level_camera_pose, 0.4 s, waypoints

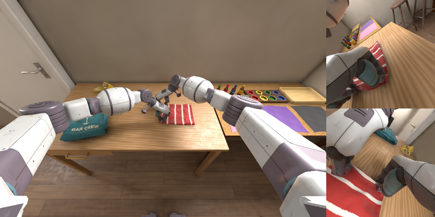R -8 718 666, 0 100 0, -100 0 2, 0, tips 22 40 152, 31 60 154, 6 58 154. L 0 718 526, 0 100 0, -100 0 -3, 0, tips 21 -44 152, 31 -60 154, 6 -59 152. Base. Head 0 49. Camera 1545, 0 75 66, 100 0 0
R498680417500600500400500502000t500500500i500500500m500500500 L500680382500600500400500497000t500500500i500500500m500500500 B500500500 E500500

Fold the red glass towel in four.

R500671417497600500400497503000t502528490i497481491m501492496 L502671382497600500400497497000t504471489i497520491m501506497
